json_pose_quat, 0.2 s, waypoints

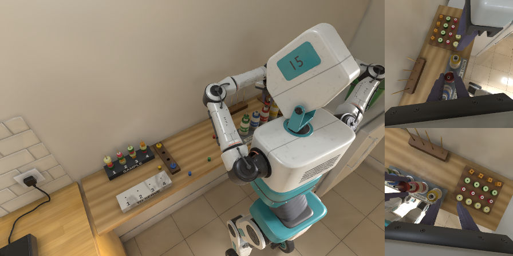R 421 -319 143, 13 5 -99, 37 -93 0, 52. L 404 -180 159, 20 -32 -93, -85 -53 0, 28. Base. Camera -282 566 921, 65 -28 -71, -43 -90 -4
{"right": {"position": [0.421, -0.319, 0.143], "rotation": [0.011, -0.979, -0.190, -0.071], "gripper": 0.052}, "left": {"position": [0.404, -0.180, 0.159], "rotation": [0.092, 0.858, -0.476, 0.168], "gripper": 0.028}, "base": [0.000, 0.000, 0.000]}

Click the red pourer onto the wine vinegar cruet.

{"left": {"position": [0.404, -0.179, 0.153], "gripper": 0.000}}
